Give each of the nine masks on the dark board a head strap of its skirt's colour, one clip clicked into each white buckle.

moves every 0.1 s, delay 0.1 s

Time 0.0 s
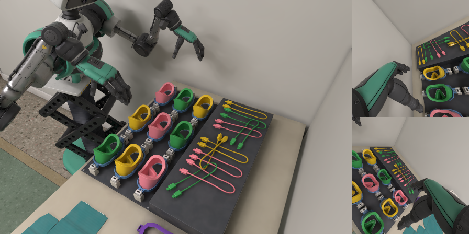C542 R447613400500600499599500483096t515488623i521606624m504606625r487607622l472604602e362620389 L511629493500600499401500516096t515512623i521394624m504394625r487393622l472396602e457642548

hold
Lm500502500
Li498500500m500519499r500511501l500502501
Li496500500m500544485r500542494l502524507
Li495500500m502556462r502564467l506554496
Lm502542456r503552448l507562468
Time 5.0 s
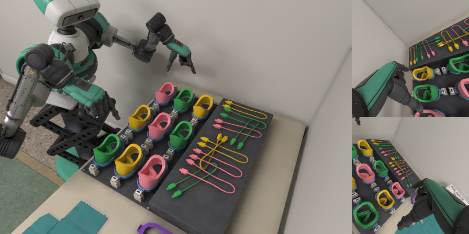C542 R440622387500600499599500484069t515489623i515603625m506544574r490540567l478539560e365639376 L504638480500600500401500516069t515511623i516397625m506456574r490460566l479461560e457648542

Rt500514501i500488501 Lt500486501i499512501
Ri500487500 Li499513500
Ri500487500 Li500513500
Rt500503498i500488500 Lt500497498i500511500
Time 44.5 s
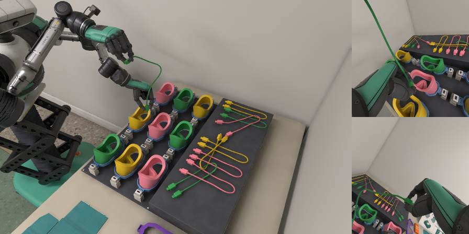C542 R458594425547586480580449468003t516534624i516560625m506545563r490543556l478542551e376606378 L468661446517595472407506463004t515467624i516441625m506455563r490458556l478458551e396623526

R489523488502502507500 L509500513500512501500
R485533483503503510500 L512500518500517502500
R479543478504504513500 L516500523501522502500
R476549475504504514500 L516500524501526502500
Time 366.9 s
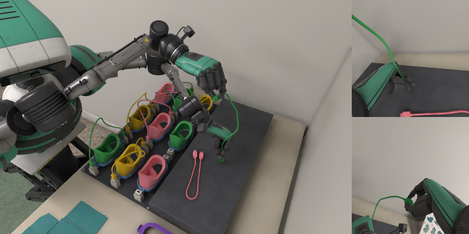C542 R525596381540585467567448447003t516534623i516560625m507545563r490543556l478542551e424588357 L538666384504596472401501488000t508453624i519455624m506454564r490457556l478459551e479625475

hold
hold
R499501500 Lt507493498i500506497m500501501r500501501l500500501
R499502500 Lt507507501i498492501m500502506r500502504l501501505
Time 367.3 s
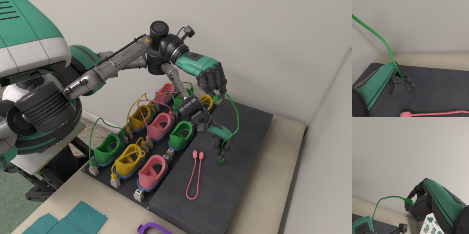C542 R525596381541585467567448447003t516534623i516560625m507545563r490543556l478542551e424588357 L538666384504596472401501489000t508453624i519455624m506454564r490457556l478459551e479624475

R500502500 L500499502500501500500t507520501i497479502m500504507r500501506
R500502500 L501499506500504500500t507521501i497477502m500501508r500502508l501502507e498496508
R500502500 L503498511500508500500m500500506
L505498516500511500500
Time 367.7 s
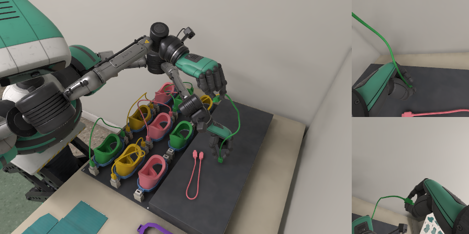C542 R525597381541585467567448447003t516534623i516560625m507545563r490543556l478542551e424589357 L538666386503596472400501494012t515473625i516434625m506457573r490460564l479461558e479624477

L506500519500513501500r500500502
L507504522500514501500l500500501
L508507523500514500500
L508510523499514500500
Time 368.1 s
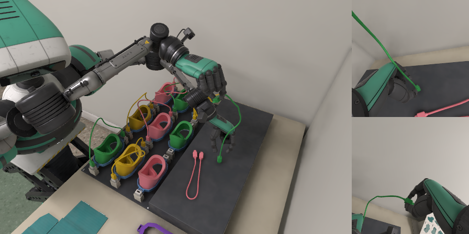C542 R526597381541585467567448447003t516534623i516560625m507545563r490543556l478542551e424589356 L541667394497596473401501512016t515475625i515432625m506457574r490460566l479461560e476625486

L507511521499513500500
L506510517500510500500
L504507511500506500500
R499500500 L502503505500503500500
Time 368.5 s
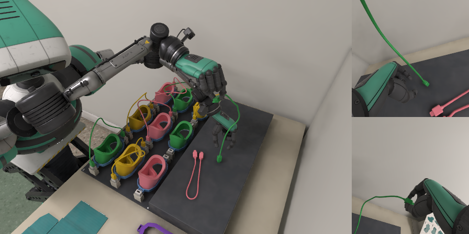C542 R526597381541585467567448447003t516534623i516560625m507545563r490543556l478542551e424589356 L543671401493596473404501527016t515475625i515432625m506457574r490460566l479461560e473627491

hold
hold
hold
L497501498498495501500
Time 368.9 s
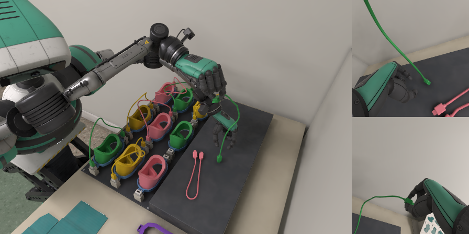C542 R525597381541585467567448447003t516534623i516560625m507545563r490543556l478542551e424589356 L543671402493596473404501527016t515475625i515432625m506457574r490460566l479461560e473627491

L495503496496489503500
L491505493493480504500
L488506490491474504500e501501498
L487506489491472503500e502501496
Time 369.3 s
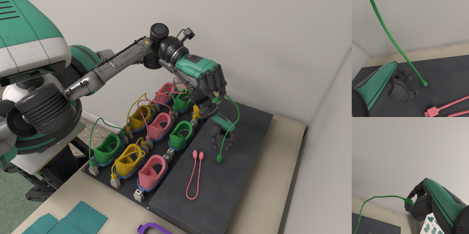C542 R525597381540585467567448447003t516534623i516560625m507545563r490543556l478542551e424589356 L541673399496593463400498504016t515475625i515432625m506457574r490460566l479461560e473628491

L490506488492476502500
L495505487494484501500
L499504486497492501500
L501502488
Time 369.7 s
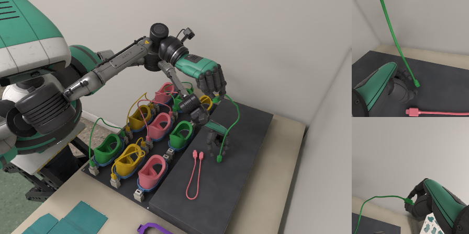C542 R525597381541585467567448447003t516534623i516560625m507545563r490543556l478542551e424589356 L538675394504589456402495480016t515475625i515432625m506457574r490460566l479461560e475629488

L501500491
L501500496
hold
hold
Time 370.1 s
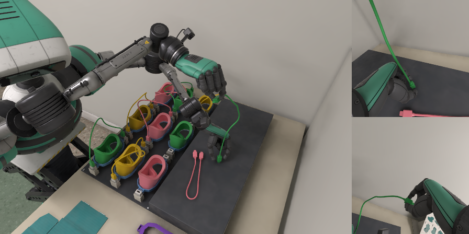C542 R525597381541585467567448447003t515534623i516560625m507545563r490543556l478542551e424589356 L539676391504590456402494480016t515475625i515432625m506457574r490460566l479461560e476629485

hold
Lt500494500i500505500
hold
Lt500494500i500505500
Lt500495500i500506500
Lt500495500i500505500
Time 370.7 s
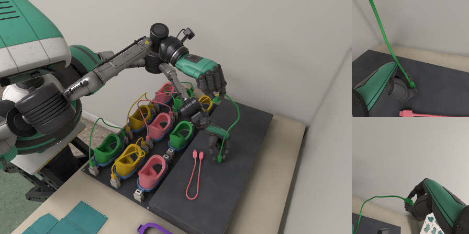C542 R525597381541585467567448447003t516534623i516560625m507545563r490543556l478542551e424589356 L539676391504590456402494480008t515469625i516436626m506457574r490460566l479461560e476629485

Lt500495500i501506500
Lt500498499i500503499
Lt500493497i501508497m500500498r500500498l500500499
Lt501488496i502512496m500500497r500500497l501500497
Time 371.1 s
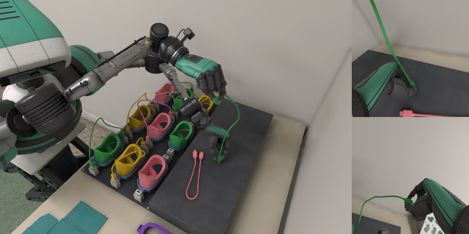C542 R525597381541585467567448447003t516534623i516560625m507545563r490543556l478542551e424589356 L539675391504590456402494480004t515468625i516440626m506457574r490460566l479461560e476629485

Lt501486496i502512496
L500496501i502512496m500500497r500500497
L502491504m500500497r500500497l501500497
R498503501501500501500 L505485512500501500500m500500497
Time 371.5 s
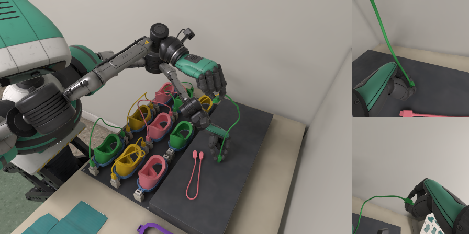C542 R525597381541585467567448447003t516534623i516560625m507545563r490543556l478542551e424589356 L539675392504590456402494480003t515466624i516440625m506456571r490460563l479461557e476629486

R494511503501499502500 L508481524500503500500m500500497r500500497
R489523506502499504500 L511481538501506500500m500500497r500500497l500500498
R483537509503498506500 L513483552502510500500
R478548512505498508500 L512488559503513499500t502487496m500500497r500499497l500499498e478492536
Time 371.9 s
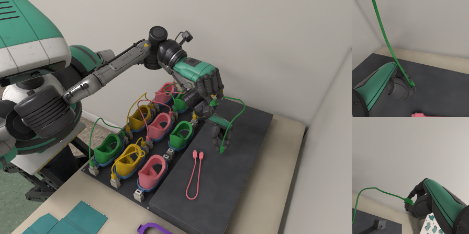C542 R523604382538587469569451447003t516534623i516560625m507545563r490543556l478542551e425591352 L542668403502590456401495485003t515466624i516440625m506456567r491460559l479461554e471627495

R475555514505498510500 L510492561504514499500e475492536
R474557518505498511500 L503495553504516499500
R475558522506497512500 L495498543504517499500m500499498r499499499l500499499
R477556527506497512500e508521501 L487499531504518498500
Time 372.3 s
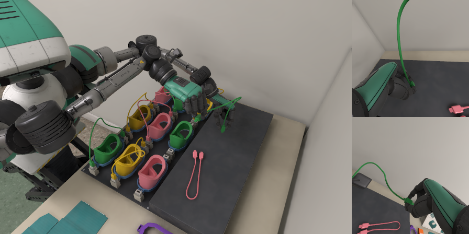C542 R513626389527593476576464446003t516534623i516560625m507545563r490543556l478542551e427598346 L545665425495592461400497505003t515466624i516440625m506456565r491459557l479460552e462625508

R478556531506497513500e508522507 L481501521504518498500
R478555533506497513500e509522513 L477502515504519498500m500500499r500498499l500499499
R478556532506498513500e508525513 L476503514504519498500
R480552530505498511500 L479502514504517497500
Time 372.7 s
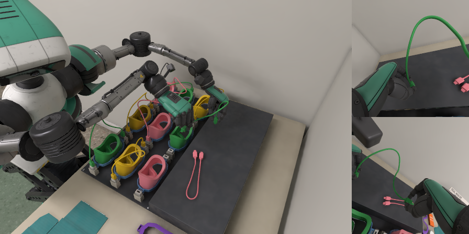C542 R504649401511598485583482447003t516534623i516560625m507545563r490543556l478542551e430607350 L537666434489594469405499530004t515466624i516440625m506455563r490458556l478459551e455624514

R482548526504498510500 L482500514503515497500
R486539520504498508500 L486500512502512498500
R491526514503499505500e503522506 L491499509501509499500
R495514507502499503500e502517502 L495499505501505500500
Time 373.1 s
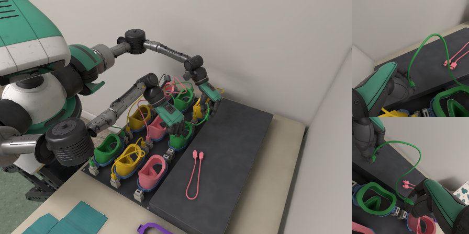C542 R497667411499600491586496449003t516534623i516560625m507545563r490543556l478542551e432616354 L530666440488596475412501547003t515466624i516440625m506455563r490457556l478458551e450623518

R497506503t500511497i502488496e501510501
L499499500
hold
hold
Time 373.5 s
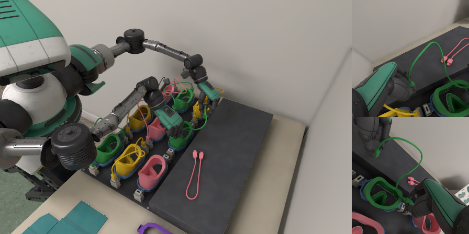C542 R496670412497600492586498449003t515534624i516560625m507545563r490543556l478542551e432619354 L529666440487596476413501550003t515466624i516440625m506455563r490457556l478458551e450623518

hold
hold
R501502500t501510497i501489497
R502506500t501508498i501491498
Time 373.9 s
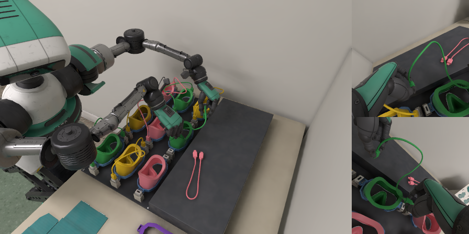C542 R496670412497600492586498449003t515534624i516560625m507545563r490543556l478542551e432619354 L529666440487596476413500550003t515466624i516440625m506455563r490457556l478458551e450623518

R502509501t501507498i501493498
R502511500500499500500t500506498i501494498
R501511500t500505498m500500501r500499501l501500501
R501511500t500504499i501495499m500500502r500499502e501511500
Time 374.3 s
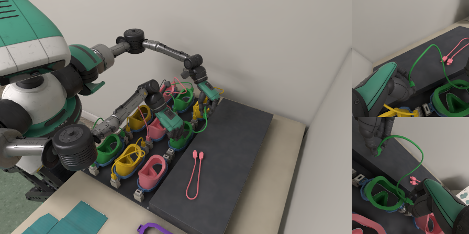C542 R497674412497600492587498450004t515534624i516561625m507545563r490543556l478542551e433621354 L529666440487596476413501550003t515466624i516440625m506455563r490457556l478458551e450623518

R501510502l501499502e501513503
R502509504m500499502r500499502e501513506
R502506505500500499500i500496499m500499502
R501505504t502504499l500500501
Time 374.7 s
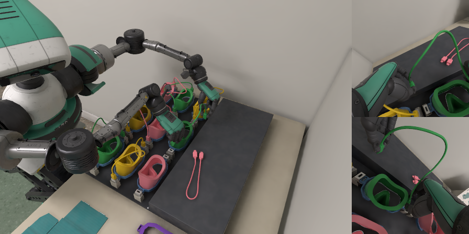C542 R497678413498600492587498450004t514533624i516561626m507544565r490542559l479541553e433626356 L530666440487596476413501550003t515466624i516440625m506455563r490457556l478458551e450623518

Rt501504499i500494498m500500502r500500501l500500501
R501501502
hold
Rr500500501
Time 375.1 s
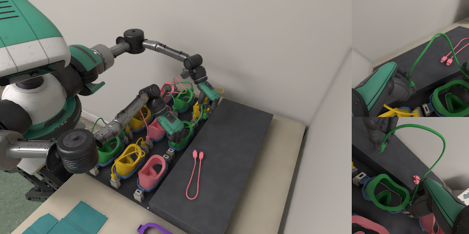C542 R498679413498600492587497450004t513533624i516560625m507544567r490542559l478541554e433626356 L529666440487596476413501550003t515466624i516440625m506455563r490457556l478458551e450623518

Ri501495499l500500501
Rt502508498i501491497
R500500501t502512497i502487496m500500499r499500499l500500499
R499499499t503513496m500500497r499501497l500501498
R497497496i502487496
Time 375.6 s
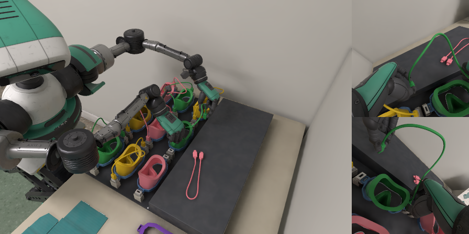C542 R497679413498600492587497450003t513534624i516560625m507544566r490542559l478541554e433626356 L529666440487596476413500550003t515466624i516440625m506455563r490457556l478458551e450624518

R494495491503500498500m500500497r500501497l500501498 L497501502
R491493485509501495500m499501498 L492504504
R489493481514502492500 L486508507501500499500
R488494480518502489500 L481511509
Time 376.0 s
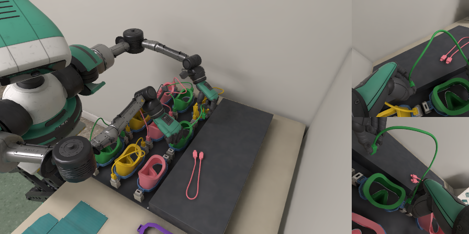C542 R495677409504600502586497449003t514534624i516560626m506545563r490543556l478542552e431627344 L527668442487596476413501550003t515466624i516440625m506455563r490457556l478458551e447623520

R490496485516502490500 L479513512501500499500
R494498491511501494500 L478514513502499499500
R497499497 L481513511
L485511509
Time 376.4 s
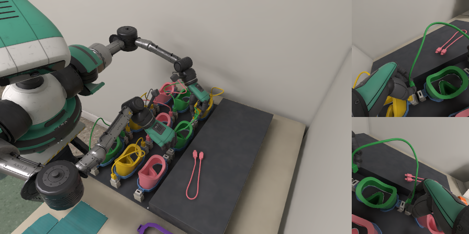C542 R492676405514597518585498448003t514534624i516560626m506545563r490543556l478542551e427631331 L519674446489597478413501549003t515466624i516440625m506455563r490457556l478458551e439622524

R500499500500501500500 L491506505t501487496i502514496
hold
R500500500500500500500
hold
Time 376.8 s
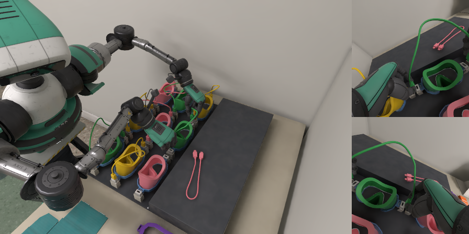C542 R492675405514597518585498447003t514534624i516560626m506545563r490543556l478542551e427631332 L516675448489597478413501549003t515466624i516441626m506455563r490457556l478458551e437622525

hold
hold
R501501501499500499500 L499502499
R502503503498500499500 L498504498499499499500
R502505505497500498500 L497506497
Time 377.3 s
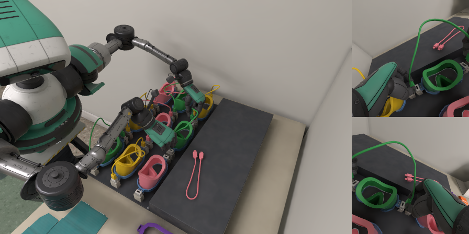C542 R493676406515597517585496448003t514534624i516560626m506545563r490543556l478542551e428631332 L516676447489597478413501549003t515466624i516441626m506455563r490457556l478458551e437622525

R502506505496500498500e504497509 L498506497
R501507504e503497507 L498507497499500500500
R501506502 L499507498
R500506500 L499506500
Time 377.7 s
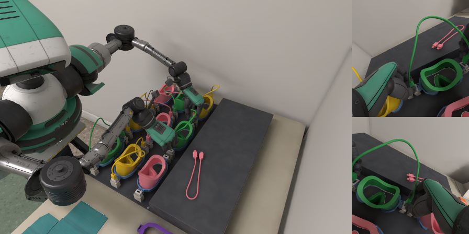C542 R494679407517598514585493448003t514534624i516560626m506545563r490543556l478542551e429630335 L516679446490597477413502548003t515466624i516441626m506455563r490457556l478458551e437622525

R499506500 L500505500
R500504500 L500504500
R500504500 L500504500
hold
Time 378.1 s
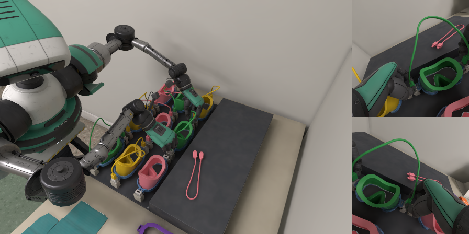C542 R493680407517598514585493448003t515534624i516560626m506545563r490543556l478542551e429631335 L516680446490597477413503548003t515466624i516441626m506455563r490457556l478458551e437622525

hold
hold
R500503500499501500500t502518494i503480492 L500504501500499500500t502479493i504521492l500500501
R500504500t503522492i505476490e499509502 L500505501t502475490i504525489
R500506501499501499500t503523492e499513502 L500506502500499499500
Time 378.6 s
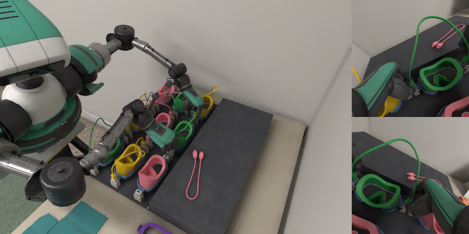C542 R493680407517598513585492447003t515534624i516559625m506545563r490543556l478542551e429632336 L516680446490597476412503548003t516466624i519441626m506455563r490457556l478458551e437622525

R500507500500501499500t503523491e499513502 L500506501500499499500t502475490
R500508500l501500499e500509502 L500507501500499499500
R500508500499501500500 L500508501501499500500
L501508502501499500500
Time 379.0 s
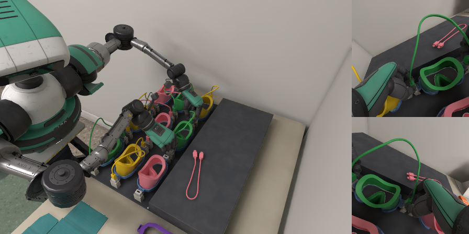C542 R493681407519597513584491446002t515535624i515559625m506545563r490543556l478542551e428635336 L516680447493597476412505547002t516465624i519441626m506455563r490457556l478458551e436622525

R500508500499501501500
R501508500 L501508501
hold
hold
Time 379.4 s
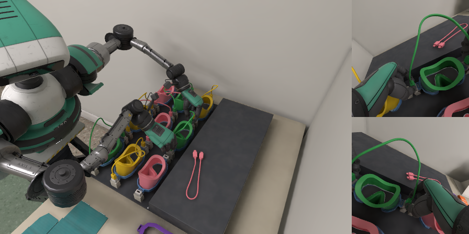C542 R493681407520597512583490445002t515535624i515559625m506545563r490543556l478542551e428635336 L516680447494597476411505546002t516465624i519441626m506455563r490457556l478458551e436622525

R501505501t503526489i505472487 L501507502501497502500t502471488i502529486
R502503501t504533484i507466481 L502508503501495503500t503465483i503535480
R502503501t505534483i508465480 L502512503t504464482i505536479
L500514502501498502500t504463481
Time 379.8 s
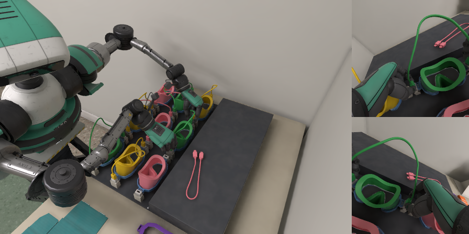C542 R493681407519597512583490445002t514535624i516559625m506545563r490543556l478542551e429635337 L516681447493597476409504542002t515465624i517441626m506455563r490457556l478458551e436622525

Ri507465480 L499518502i507536479
R501504500 L499519502
R501509501 L500518503501500501500t505463481
R502515501e498513501 L500517503
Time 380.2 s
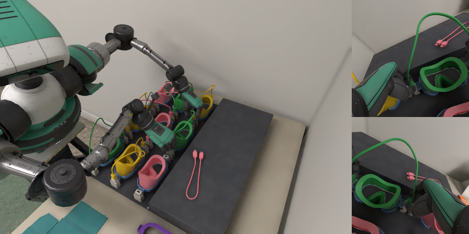C542 R493681407520597512583490445002t514535624i516559625m506545563r490543556l478542551e429635337 L516682447494597476409504541002t515465624i516442626m506455563r490457555l478458551e437622525

R502519501e497518501 L501511503
R501521500e496518501 L502506502
R501517500e497512501 L502505502
R501516500
